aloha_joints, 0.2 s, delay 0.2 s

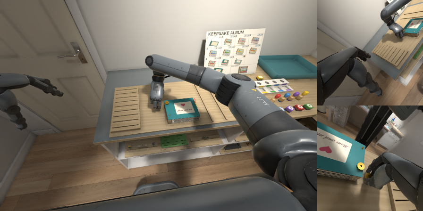R joints 69 31 -65 68 110 -100 -110, 542 -70 45, 0 0 -100, -94 35 0, 15, tips 17 30 124, 25 63 125, 6 60 125, -13 41 61. L joints 67 146 -64 136 -48 46 164, 373 294 307, 0 1 -100, -94 34 0, 96, tips 17 13 122, 29 -106 123, 6 -107 125, -18 -107 121. Torso joints 675. Base. Head -8 52. Camera 125 -10 573, 61 -9 -79, -14 -99 0
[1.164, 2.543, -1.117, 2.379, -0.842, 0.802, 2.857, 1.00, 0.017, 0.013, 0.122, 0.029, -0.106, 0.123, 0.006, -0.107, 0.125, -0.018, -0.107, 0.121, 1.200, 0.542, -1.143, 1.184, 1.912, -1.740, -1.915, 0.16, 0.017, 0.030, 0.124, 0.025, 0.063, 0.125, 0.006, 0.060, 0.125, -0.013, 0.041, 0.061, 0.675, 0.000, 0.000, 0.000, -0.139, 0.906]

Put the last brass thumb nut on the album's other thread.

[1.165, 2.544, -1.118, 2.379, -0.842, 0.802, 2.857, 1.00, 0.017, 0.013, 0.122, 0.029, -0.106, 0.123, 0.006, -0.107, 0.125, -0.018, -0.107, 0.121, 1.204, 0.548, -1.137, 1.193, 1.918, -1.747, -1.907, 0.00, 0.017, 0.035, 0.123, 0.025, 0.060, 0.124, 0.006, 0.057, 0.123, -0.013, 0.041, 0.060, 0.675, 0.000, 0.000, 0.000, -0.139, 0.906]
